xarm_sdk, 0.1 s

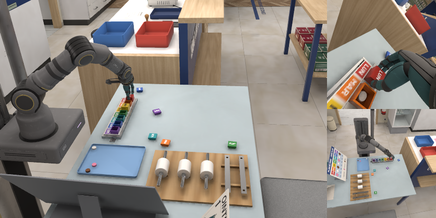R 319 421 883, 0 0 -100, -1 100 0, 29, tips 12 18 104, 18 59 105, 3 60 105. Base. Camera 749 -1008 1682, -15 84 -51, 99 15 -5
arm.set_servo_cartesian([319.2, 420.6, 882.8, 179.7, 0.3, -179.2])
arm.set_gripper_position(305)
arm.move_thumb(11.8, 17.9, 104.5)
arm.move_index(18.1, 58.9, 105.1)
arm.move_middle(3.5, 59.9, 104.6)
base.move(0.0, 0.0, 0.0)

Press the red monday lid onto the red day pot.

arm.set_servo_cartesian([319.3, 420.7, 882.0, 179.7, 0.3, -179.2])
arm.set_gripper_position(332)
arm.move_thumb(11.8, 16.4, 104.6)
arm.move_index(18.2, 61.2, 105.2)
arm.move_middle(3.2, 62.0, 104.7)
base.move(0.1, -0.1, 0.0)
